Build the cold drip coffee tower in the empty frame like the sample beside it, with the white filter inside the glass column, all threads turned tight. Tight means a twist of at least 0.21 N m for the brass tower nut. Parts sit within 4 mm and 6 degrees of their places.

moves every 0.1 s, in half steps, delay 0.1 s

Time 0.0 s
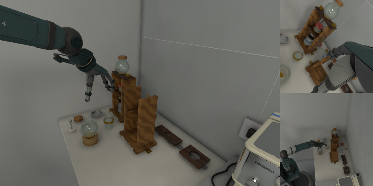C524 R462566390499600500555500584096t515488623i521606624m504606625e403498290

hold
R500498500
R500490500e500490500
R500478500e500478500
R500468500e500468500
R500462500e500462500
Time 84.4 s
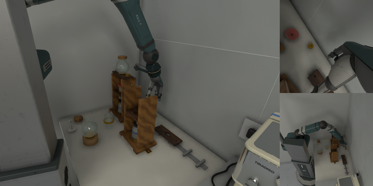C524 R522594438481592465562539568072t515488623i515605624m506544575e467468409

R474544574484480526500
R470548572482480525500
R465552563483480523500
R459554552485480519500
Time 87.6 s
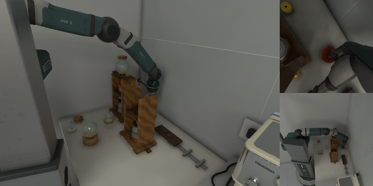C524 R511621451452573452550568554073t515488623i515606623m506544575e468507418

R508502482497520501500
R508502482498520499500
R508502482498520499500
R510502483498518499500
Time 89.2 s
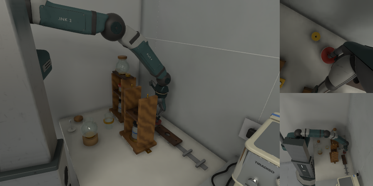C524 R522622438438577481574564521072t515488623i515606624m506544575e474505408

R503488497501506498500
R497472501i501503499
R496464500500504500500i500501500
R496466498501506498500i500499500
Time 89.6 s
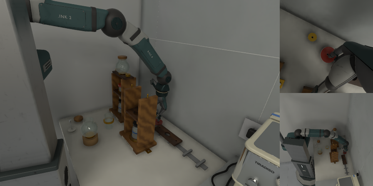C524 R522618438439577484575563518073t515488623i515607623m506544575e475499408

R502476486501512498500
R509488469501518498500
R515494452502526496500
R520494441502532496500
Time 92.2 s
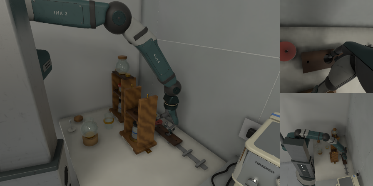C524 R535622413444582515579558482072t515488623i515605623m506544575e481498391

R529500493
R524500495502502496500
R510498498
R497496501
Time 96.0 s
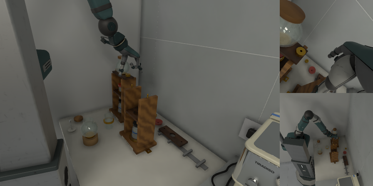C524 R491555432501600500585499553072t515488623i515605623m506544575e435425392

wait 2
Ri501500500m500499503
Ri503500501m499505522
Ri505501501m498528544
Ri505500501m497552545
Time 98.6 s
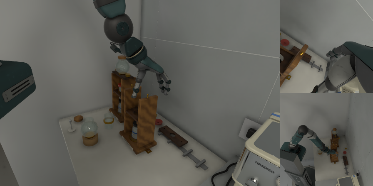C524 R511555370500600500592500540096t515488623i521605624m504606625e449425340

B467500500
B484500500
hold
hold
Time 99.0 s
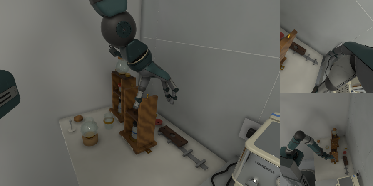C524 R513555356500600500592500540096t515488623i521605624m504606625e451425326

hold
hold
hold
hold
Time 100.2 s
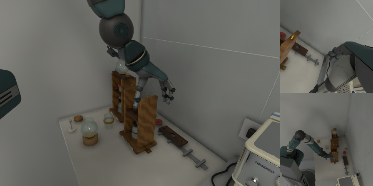C524 R510557359500600500591500542084t515497624i521595626m504596625e450425327

R418526551499478502500t500502500i500499500m500499500
R411530557499474502500t500507501i500496501m500497500
R411536563500472500500t500504500i500498500m500499500
R413540567500470500500t500508500i500495500m500497500
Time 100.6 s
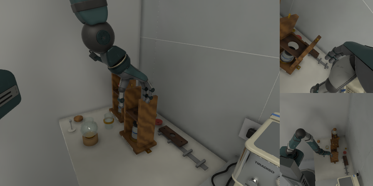C524 R493562368500600499582501557073t515503625i521591626m504592625e448426335

R420548572499470502500t500511500i500493500m500496500
R426552577499472502500t500497500i500501500m500499500
R434556580502472501500
R437560582503472499500
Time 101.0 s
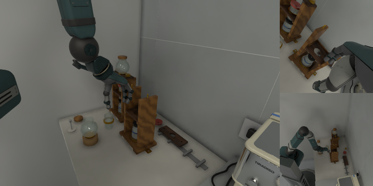C524 R478572382500600498569502573065t515509625i521587626m504589625e449434350

R443562584502474501500m500501500
R448564586502476501500
R458564589502480501500
R468564591502482501500
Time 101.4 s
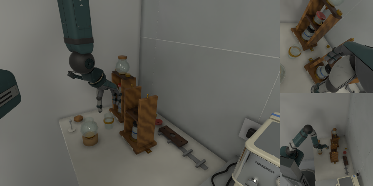C524 R467585399500600499554501584072t515503625i521590626m504591625e448446366

R476564592502484501500
R481564592502486501500
R485558588502488501500
R490550577502492501500
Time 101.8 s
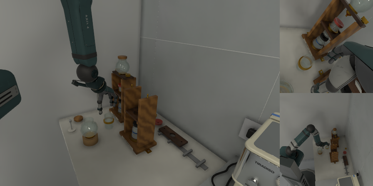C524 R463598418500600499545501589072t515503625i521590626m504591625e445460377

R493538556503494499500
R494526537503496499500
R496512518
hold
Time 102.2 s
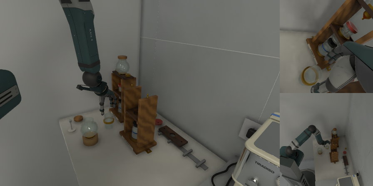C524 R461606428500600500541500591072t515503625i521590626m504591625e444467381

R500500500
hold
R500504500t500504500i500496500m500495500
R500520500
R500538500m500495500
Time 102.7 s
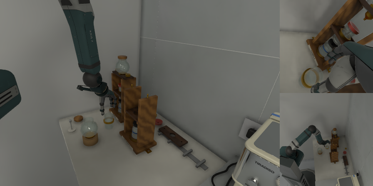C524 R461606428500600500541500591069t515505625i521589626m504588625e444469382

R500548500t500504500i500496500m500495500
R500546500i500496500m500495500
R500532500t500503500i500496500m500495500
R500518500t500503500i500496500m500495500
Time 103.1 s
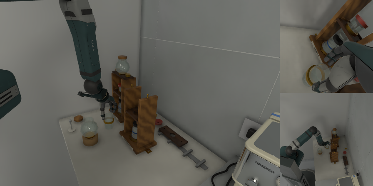C524 R461616428500600500541500591059t515509625i521584626m504582625e445477384

R500508500t500504500i500496500m500495500
Ri500496500m500495500
Rt500504500i500495500m500495500
Rt500504500i500495500m500495500
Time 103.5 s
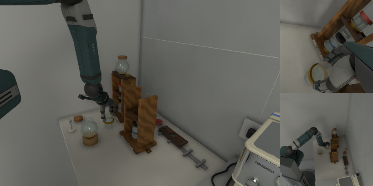C524 R461617429500600500541500591050t515512625i521579626m504576625e446478384

Rt500504500i500494500m500495500
Rt500505500i500494500m500495500
Rt500499500i500494500m500500499
Rt500502499i500498499m500499499
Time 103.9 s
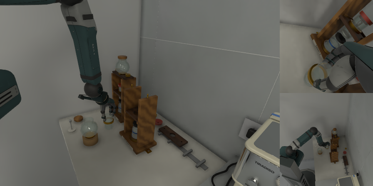C524 R461617429500600500541500591044t515514625i521573626m504573626e446478384

Rt500507499i500497499m500498499
Rt500513498i500495498m500496499
Ri500494499
Ri500493499m500495499
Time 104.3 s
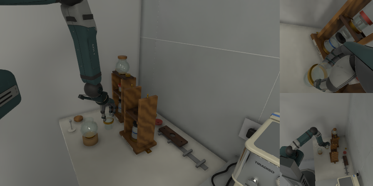C524 R461617429500600500541500591042t515516624i521573625m504573625e446478384

Rt501511499
hold
R500498500
R500486500
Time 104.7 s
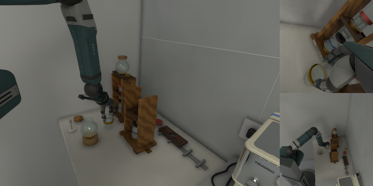C524 R461617429500600500541500591042t516516624i521572625m504572625e446478384

R501470498
R501460494t500508499i500496499m500497499
R502454486500502500500
R507452466500504500500t500509499i500495499m500496499
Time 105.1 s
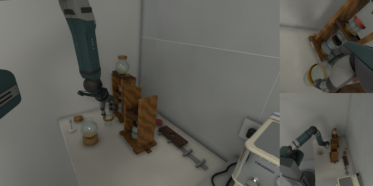C524 R461611428500600500541500591042t516516624i521572625m504572625e445473383

R511450446500508500500t500510499i499494499
R514444430500510500500t500511499i499493499m501495499
R519436419500514500500
R522432416500516500500
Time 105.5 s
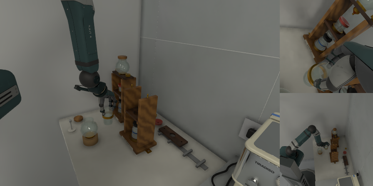C524 R464598414500600501548499588042t516515625i521572625m504572625e448458375

R528434418500516500500
R534438428500516500500
R541442442500518500500
R549448458499516502500
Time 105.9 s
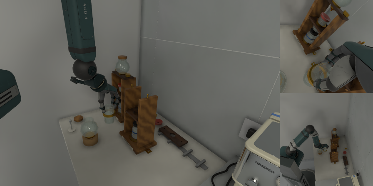C524 R471585399500600502558498581042t515515625i521572625m504572625e450445363

R556452472497516501500
R565458487498514499500
R569462502498512499500
R571472516498510499500
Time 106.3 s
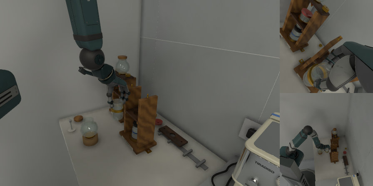C524 R483576396500600501566499575042t515515625i521572625m504572625e451439355

R573478528500508500500
R572490534500506500500
R569498537498504499500
R554502531
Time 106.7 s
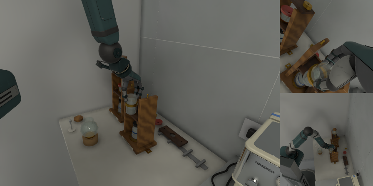C524 R497574403500600500570500572042t515515625i521572625m504572625e455441354

R537502521500502500500
R519500511
hold
hold
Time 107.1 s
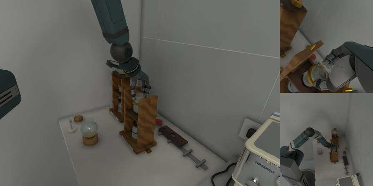C524 R502574406500600500570501571042t515515625i521572625m504572625e457443355

hold
R499502502501498498500
R499506502497494497500
R497510501497494497500
R499510502
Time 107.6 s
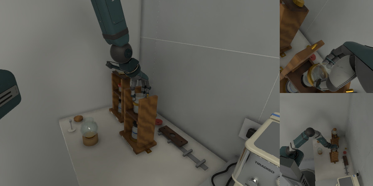C524 R502575406502600499568500573042t515515625i521572625m504572625e457444355

R500512500
R500512500
R498512499
R498510499
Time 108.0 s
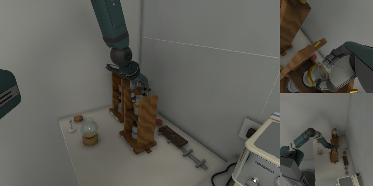C524 R502578406502600499568500573042t515515625i521572625m504572625e458445357

R500510500
R500512500
R500512500
R500512500
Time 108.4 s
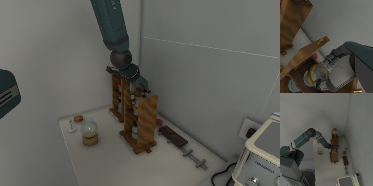C524 R502580406502600499568500573042t515515625i521572625m504572625e459447358

R500510500
R500510500
R500510500
R500512500
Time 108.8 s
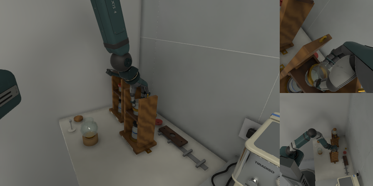C524 R502583406502600499568500573042t515515625i521572625m504572625e460449359

R500512500
R500510500
R500510500
R498512499
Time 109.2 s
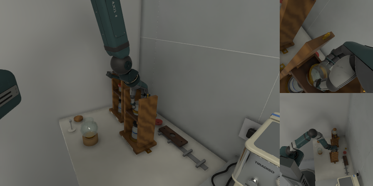C524 R502585407502600499568500573042t515515625i521572625m504572625e461451359

R498512499
R500510500
R500508500
hold
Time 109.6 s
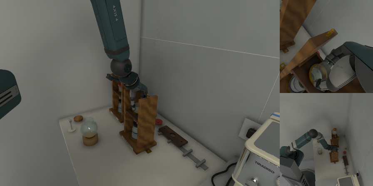C524 R502587407502600499568500573042t515515625i521572625m504572625e462453360

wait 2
Rt501508499i500496499m500496499
R500498500t500502500i500499500m500499500
Rt500499500i500501500m500501500
R500494500t500497500i500503500m500504500
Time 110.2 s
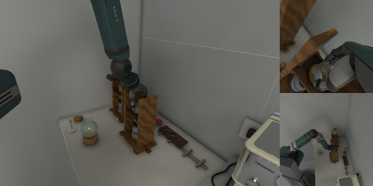C524 R502588406502600499568500573044t516514625i521573626m504572626e462453360

R500484500t500495500i500507500m500507500
R500472500t500489500i500514500m500514500
R497462497t500494500i500511500m500511500
R492458494t500498500i500506500m500506500
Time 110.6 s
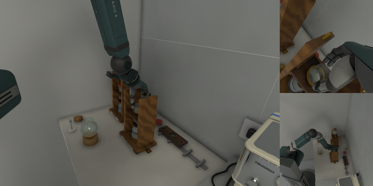C524 R502583406502600499568500573064t516506625i521585626m504585626e460449358

R479466484
R464478473
R444488460500498500500
R430496451502498501500
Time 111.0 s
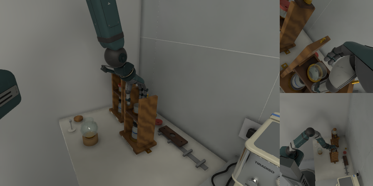C524 R495577401502600499568499574064t516507625i521586626m504586626e456442355

R424506455502496501500
R422516468502492501500
R418526488500488500500
R413532503499484502500
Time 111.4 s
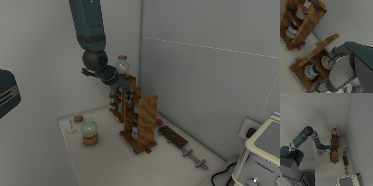C524 R479580394502600501564498577064t516507625i521586626m504586626e452441357

R407536518499478502500
R402540529499474502500
R402540538499472502500
R402540542499472502500
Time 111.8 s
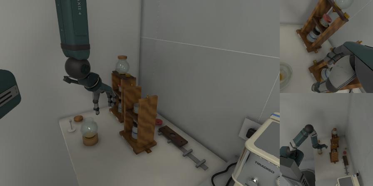C524 R462587398501600500552499586064t516507625i521586626m504586626e448445365

R401540541501472503500
R401540541502472501500
R400540543500472500500
R402542544499472502500
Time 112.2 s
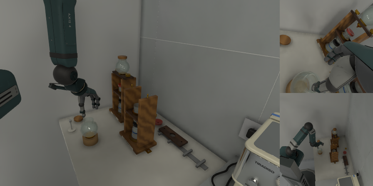C524 R443595406501600500533499594064t516507625i521586626m504586626e438453376

R402542542499472502500
R403542540500474500500
R410538539502476501500
R421534535502480501500
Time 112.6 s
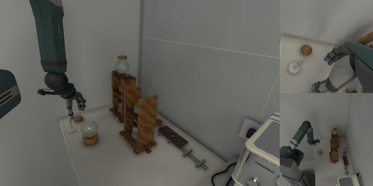C524 R421605415501600500512500599064t516507625i521586626m504586626e422464386

R441524524499486502500
R460516515499490502500
R479508508
hold
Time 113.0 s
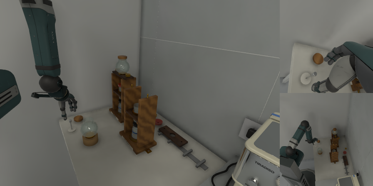C524 R413609419500600500504500600064t516507625i521586626m504586626e415468388

hold
hold
R502514501t499505500i500496500m500495500
R502530501
R502540501i500496500m500495500
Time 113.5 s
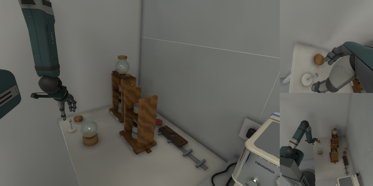C524 R412611419500600500504500600060t515509625i521584626m504583626e415471390

R502538501t500504500i500495500m500495500
R500526500t500504500m500495500
R500514500i500495500m500495500
Rt500504500i500495500m500494500
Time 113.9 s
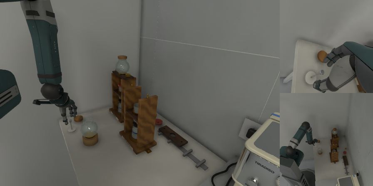C524 R413617419500600500504500600049t515514625i521579626m504577626e415477391

Rt500504500i500494500m500494500
R501500498500500500500t500504500i500494500m500494500
Rt500505500i500494500m500494500
Rt500505500i500494500m500494500
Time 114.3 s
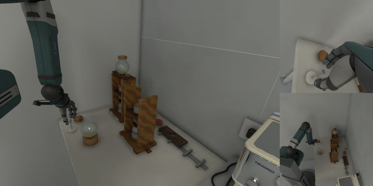C524 R413618419500600500504500600038t515518625i521572626m504570626e415477391

Rt500505500i500494500m500494500
Rt500506500i500494500m500494500
Rt500506500i500494500m500494500
Rt500506500i500494500m500494500
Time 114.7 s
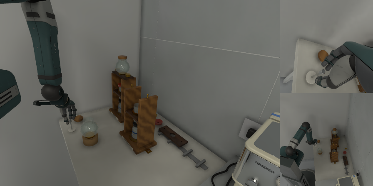C524 R413618419500600500504500600025t515524625i521565626m504563626e415477391

Rt500506500i500494500m500494500
Rt500506500i500494500m500494500
Rt500506500i500494500m500494500
Rt500506499i500493499m500494499
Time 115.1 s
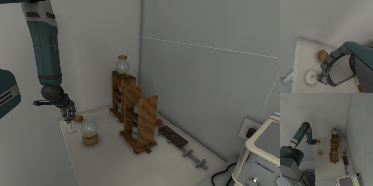C524 R413618419500600500504500600011t515531625i521558626m504556626e415477391

Rt500507499i500493499
Rt500505499i500497499m500499499
Rt500509498i500496498m500498499
Rt501512496i499494497m500497498
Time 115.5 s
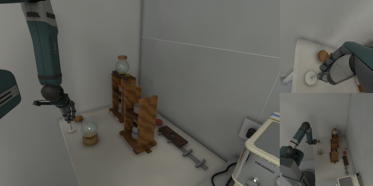C524 R413618419500600500504500600006t515533625i521554626m504553626e415477391

Ri499493497
Rt501512496i499491497m500495498
Rt501510497i500492497
R500498500t500508498i500493498m500496499
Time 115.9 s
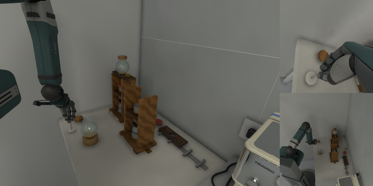C524 R413618419500600500504500600004t515535624i521555626m504553625e415477391

R500484500
R502470501
R506458501500502500500
R516452498500504500500
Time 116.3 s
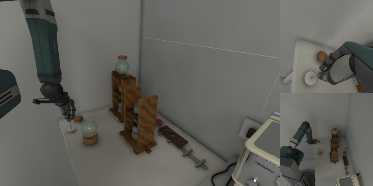C524 R413614419500600500505500600004t515535625i521554626m503552626e416472390

R538446497500510500500
R559442496500516500500
R577436495500520500500
R586430494500522500500
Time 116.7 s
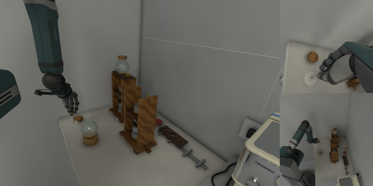C524 R422602419500600500513500599004t515535625i521554626m503552626e423460384

R592430491500522500500t501510497m501496498
R594432485500524500500t501511497i499493498
R597434480500524500500t501512496i499492497
R597438473498524499500
